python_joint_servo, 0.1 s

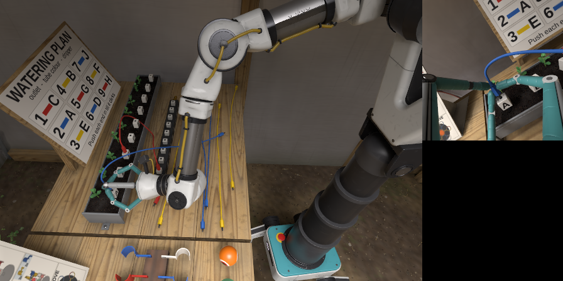R joints 79 -4 -147 65 -164 72 116, 762 -88 125, 95 -21 -24, -31 -42 -86, 11, tips 0 -12 166, 12 8 167, -10 3 166. Torso joints 528. Base. Camera 473 331 786, -8 -65 -76, -99 11 1
arm.servo_j([1.383, -0.070, -2.564, 1.140, -2.863, 1.263, 2.017])
arm.gripper.move(0.011)
arm.move_thumb(0.000, -0.012, 0.166)
arm.move_index(0.012, 0.008, 0.167)
arm.move_middle(-0.010, 0.003, 0.166)
torso.move(0.528)
base.move(0.000, 0.000, 0.000)

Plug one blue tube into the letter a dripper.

arm.servo_j([1.387, -0.067, -2.555, 1.139, -2.845, 1.249, 2.003])
arm.gripper.move(0.000)
arm.move_thumb(0.000, -0.009, 0.164)
arm.move_index(0.007, 0.004, 0.165)
arm.move_middle(-0.007, 0.004, 0.164)
